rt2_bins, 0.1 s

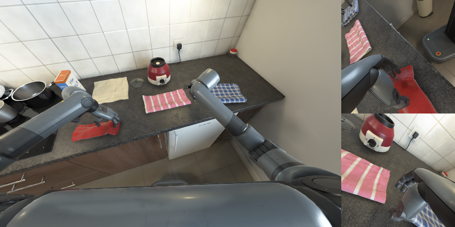R 613 -156 1000, -1 0 -100, 100 -1 -1, 55, tips 16 11 124, 27 82 124, 6 83 125, -16 83 121. L 449 339 951, -7 36 -93, -20 91 37, 60, tips 17 -8 123, 27 -85 124, 6 -85 125, -16 -85 121. Base. Head -2 55. Camera 122 -2 1511, 57 -2 -82, -3 -100 0

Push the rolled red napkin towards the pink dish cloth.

0 128 128 128 128 128 128 109 128 128 128 128 128 128 128 128 128 128 128 128 129 129 124 128 128 128 93 128 128 128 128 128 128 128 128 128 128 128 128 128 128 128 128 128
